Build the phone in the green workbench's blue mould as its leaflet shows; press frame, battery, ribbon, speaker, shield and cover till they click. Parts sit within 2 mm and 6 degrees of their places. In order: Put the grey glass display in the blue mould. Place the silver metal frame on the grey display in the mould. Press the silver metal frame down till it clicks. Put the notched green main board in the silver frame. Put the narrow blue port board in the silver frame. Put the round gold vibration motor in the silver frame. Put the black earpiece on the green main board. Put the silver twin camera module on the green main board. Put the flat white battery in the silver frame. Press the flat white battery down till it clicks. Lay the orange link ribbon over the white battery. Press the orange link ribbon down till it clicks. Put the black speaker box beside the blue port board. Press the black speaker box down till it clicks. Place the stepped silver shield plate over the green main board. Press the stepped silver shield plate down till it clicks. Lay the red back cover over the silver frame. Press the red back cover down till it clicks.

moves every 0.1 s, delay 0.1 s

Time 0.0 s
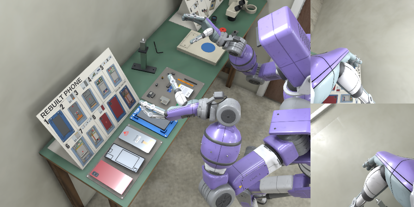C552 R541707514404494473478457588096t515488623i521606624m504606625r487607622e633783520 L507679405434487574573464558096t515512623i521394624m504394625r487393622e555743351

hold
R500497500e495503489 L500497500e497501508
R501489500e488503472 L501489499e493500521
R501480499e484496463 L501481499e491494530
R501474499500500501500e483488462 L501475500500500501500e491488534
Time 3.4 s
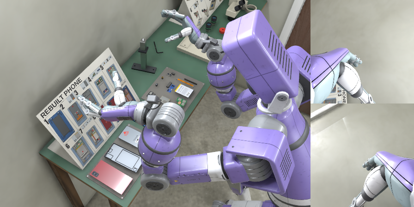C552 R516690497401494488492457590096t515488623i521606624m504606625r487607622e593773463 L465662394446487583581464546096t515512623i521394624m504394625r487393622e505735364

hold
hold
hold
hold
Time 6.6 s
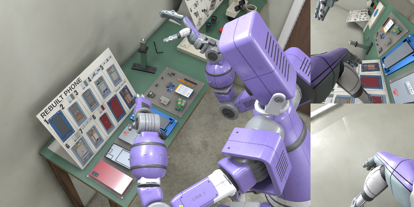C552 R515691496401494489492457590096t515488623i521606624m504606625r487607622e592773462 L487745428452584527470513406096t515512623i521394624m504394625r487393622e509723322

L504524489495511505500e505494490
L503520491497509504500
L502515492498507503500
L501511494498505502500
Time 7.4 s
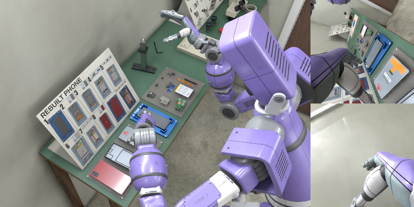C552 R515690496401494489492457590096t515488623i521606624m504606625r487607622e592773462 L489759422450581531449501414096t515512623i521394624m504394625r487393622e512721315

hold
Ri498500500m500487500r500495501
Ri496500500m500461491r500472499
Ri495500500m501443468r501440477
Rm502453453r502441452
Ri498500500m502476459r505466451
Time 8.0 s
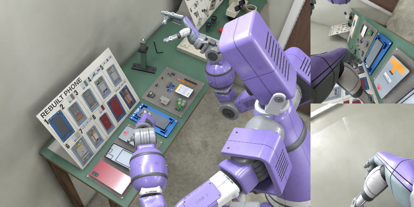C552 R515690496401494489492457590074t515488623i516605624m505549596r488548600e592773462 L489759422450581531449501414096t515512623i521394624m504394625r487393622e512721316

Rr502492467
hold
Rr500500494
hold
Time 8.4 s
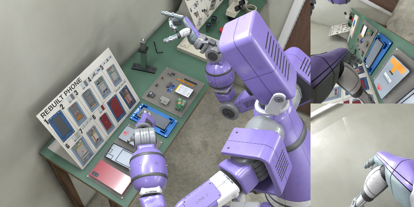C552 R515690496401494489492457590072t515488623i516605624m506543575r490540568e592773462 L489759422450581531449501414096t515512623i521394624m504394625r487393622e512721316

Rr500500499 Li499500500m500513500r500505501
Li496500500m500539491r500528499
Li495500500m501557468r501560478
Li495500500m502547454r502559452
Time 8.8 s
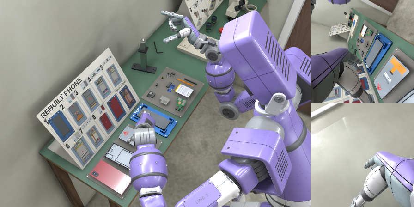C552 R515690496401494489492457590072t515488623i516605624m506543574r490540566e592773462 L489759422450581531449501414083t515512623i518394624m504433615r486425619e512721316

Lm502523459r504535447
Lr502509470
Lr500501491
Lr500500496
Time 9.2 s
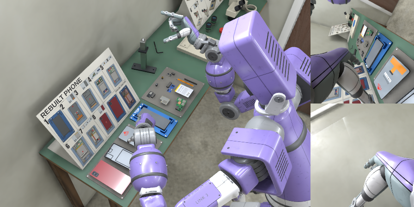C552 R515690496401494489492457590072t515488623i516605624m506543574r490540566e592773462 L489759422450581531449501414072t515512623i515395624m506456575r490460570e512721316

hold
Rt500501500i500499500 Lt500499500i500504501
R503507499505498497500t500506502i500494502e517503516 L500506500t500494502i500510502
R506518497512495492500t500511501i500489501e537505532 L500514500t500490502i500508502
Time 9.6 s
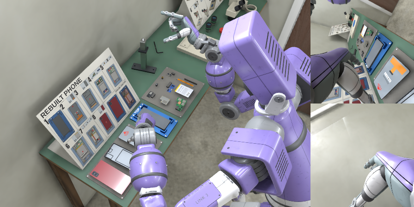C552 R515692496401496488491455589069t515489623i516604624m506543574r490540566e594773464 L489759422450581531449501414068t515511623i515399625m506456574r490460566e512721316

R509527497517493489500t500514500i500485498e552503540 L501521500t500484503i501519502m500500498r500499498
R511531496519492487500t500512498i500488496e558497540 L501524500t500497500i500502500m500501500r500499500
R511533495520492486500t500509493i500490489e561490540 L500524500t500498500i500502500
R511534494521492486500t500510487i500489484 L500519500t501481500i501516500m500500499r500500499
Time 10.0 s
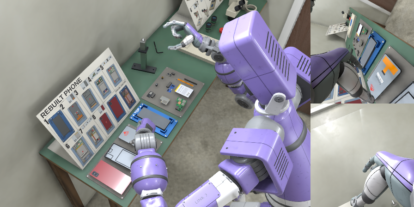C552 R520705494404520479472436571044t515505622i516586621m506543574r490540566e618772481 L489769422450581531449502414054t515501625i515408626m506457574r490459566e513724316

R511535494521491486500t501510485i501489487 L500512500t500501499i500497499m500499500r500501500
R511536494521491486500t501510488i500497493 Li500493499
R511536494521492486500t500506494i500497499 L500501499m500500501
R510536493521492486500
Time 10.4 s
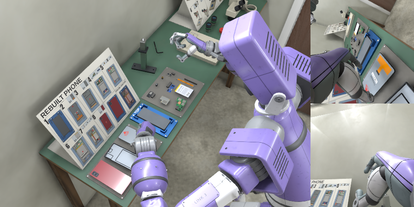C552 R524720492412543478452426548029t517517608i516577608m506543574r490540566e636764492 L489772422450581531449502414052t515499625i515407626m506456574r490460566e513726316

R510536493521491485500i501496499 Lt500501500
R510536493521491485500t500499500i500500499
R510536493521492486500t500501500
R509536492521492486500
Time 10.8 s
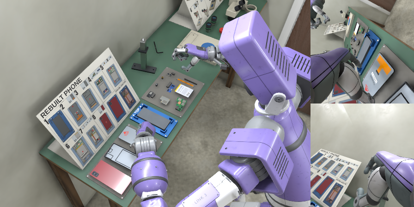C552 R529737489426566486432428517026t516518607i516574607m506543574r490540566e650747502 L489772422450581531449501414056t515502624i515405626m506456574r490460566e513726316

R510538492521491486500t500501500
R510538493520492486500
R509540493519492486500
R507542493518493487500
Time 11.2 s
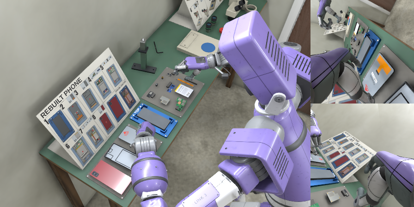C552 R535756485445584503417446484026t516519607i516575607m506543574r490540566e653736508 L489772422450581531449501414056t515502624i515405626m506456574r490460566e513726316

R505539495512495492500
R503531497
R502521498
R501508500
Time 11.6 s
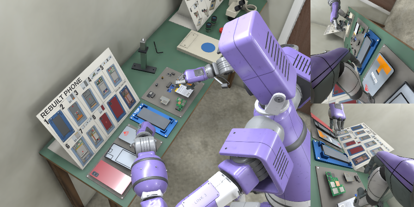C552 R536770484451586510415454475026t516519607i516575607m506543574r490540566e652739507 L489772422450581531449501414056t515502624i515405626m506456574r490460566e513726316

hold
hold
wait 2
L499506505
L497513509
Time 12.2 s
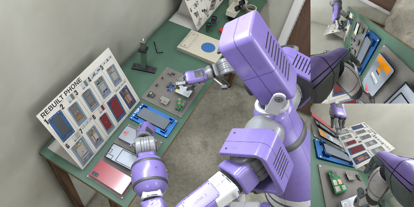C552 R536771484451586510415454475026t516519607i516575607m506543574r490540566e653740506 L489772422450581531449501414056t515502624i515405626m506456574r490460566e513726317

L497519510
L498521509e496507510
L499519505e498506507
L499514502
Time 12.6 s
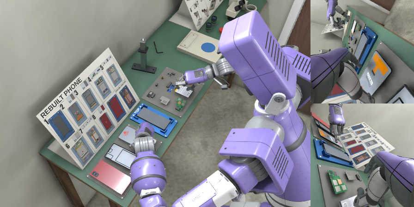C552 R536771484451586510415454475026t516519607i516575607m506543574r490540566e653740506 L488780426450581531449501414056t515502624i515405626m506456574r490460566e512729320

L500507500
hold
hold
L500500500
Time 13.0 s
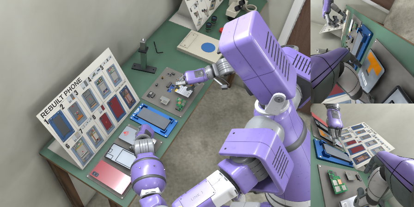C552 R536771484451586510415454475026t516519607i516575607m506543574r490540566e653740506 L488783426450581531449501414054t515501625i515406626m506456574r490460566e512731321

Lt500498500i500502500
Lt500495500i500504500
hold
Lt500496500i500504500
Lt500496500i500504500
Lt500496500i500504500
Lt500499500i499500500
Lt501496500i500503500m500500499r500499499
Lm500500497r500500497
Li500505500
Lt500495500m500500497r500500497
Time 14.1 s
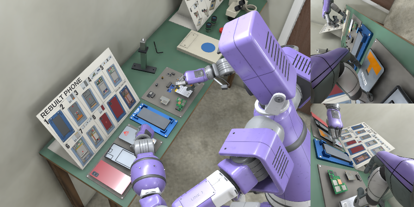C552 R536771484451586510415454475026t516519607i516575607m506543574r490540566e653740506 L488783426450581531449501414047t515496624i515411625m506456572r490460564e512731321

Li500505500m500500497
Lr500499498
Lm500500498
L500498500
L500495500
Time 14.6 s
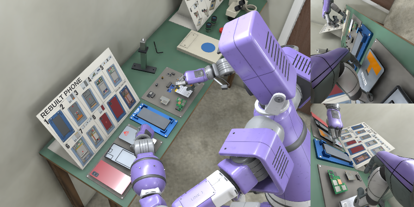C552 R536771484451586510415454475026t516519607i516575607m506543574r490540566e653740506 L488783426450581531449501414047t515496624i515411625m506456569r490459561e512731321

L500489501
L503485504
L510485514
L517487526500501500500
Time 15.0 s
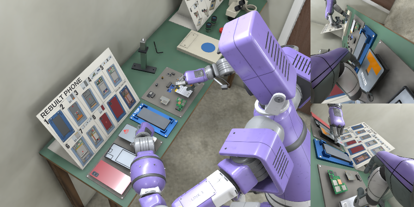C552 R536771484451586510415454475026t516519607i516575607m506543574r490540566e653740506 L488779427450581531449501414047t515496624i515411625m506456568r490459561e512730321

L523491536
L528496542500501500500
L528501542500502500500
L524504536
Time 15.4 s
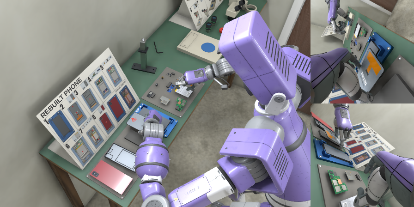C552 R536771484451587510415454475026t516519607i516575607m506543574r490540566e653740506 L499776444451581532447501415047t515496624i515411625m506456568r490459561e508738337

L516510524
L510514513
L504510505
hold
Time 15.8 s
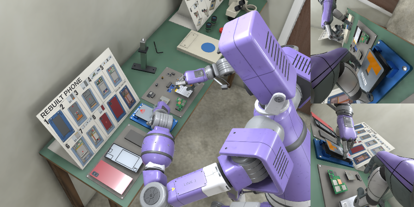C552 R536771484451586510415454475026t516519607i516575607m506543574r490540566e653740506 L505780453451581532446501416047t515496624i515411625m506456568r490459561e508743345

hold
hold
L500502499500501501500
L500504499
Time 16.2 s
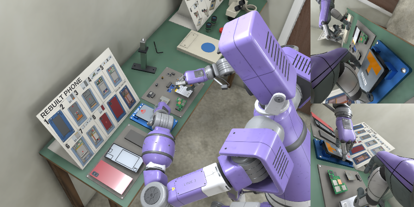C552 R536771484451586510415454475026t516519607i516575607m506543574r490540566e653740506 L505781453451581533446501416047t515496624i515411625m506456568r490459561e508743345

L500504499500501501500
L500504500
hold
hold
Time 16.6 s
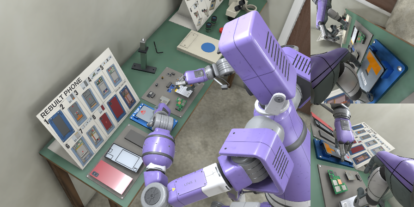C552 R536771484451586510415454475026t516519607i516575607m506543574r490540566e653740506 L505782453450580533445500416047t515496624i515412625m506456568r490459561e509743344

hold
Lt499498500i500502500
Lt501500500i500501500
Lt500501500i500499500
Lt500502500i500498500
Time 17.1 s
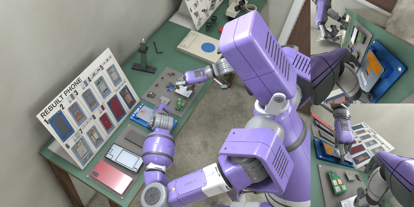C552 R536771484451586510415454475026t516519607i516575607m506543574r490540566e653740506 L505782453450580533445501416048t515497624i515411625m506456568r490459561e509743344

Lt500502500i500497500
Lt500503500i500497500
Lt500504500i500496500m500500502r500500502
Lm500500504r500501503
Lm500500505r500501504
hold
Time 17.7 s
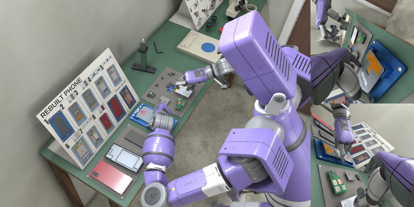C552 R536771484451586510415454475026t516519607i516575607m506543574r490540566e653740506 L505782453450580533445501416055t515501624i515406625m506456571r490460563e509743344

L500499499m500500502r500500502
L500496499
L500493500
L500491501
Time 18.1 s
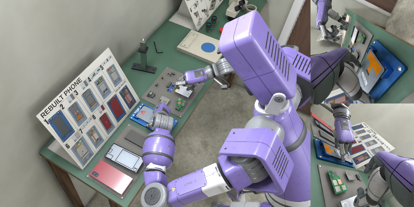C552 R536771484451586510415454475026t516519607i516575607m506543574r490540566e653740506 L505781453450580533445501416056t515501624i515405625m506456574r490460565e508743344

L500493500
hold
hold
hold
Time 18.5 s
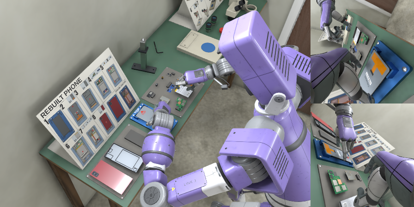C552 R536771484451586510415454475026t516519607i516575607m506543574r490540566e653740506 L505779453450580533445501416056t515501624i515405625m506456574r490460566e508742344

L495491492i500499500
L489483481500499500500
L483485469e498478469
L478491459499499499500
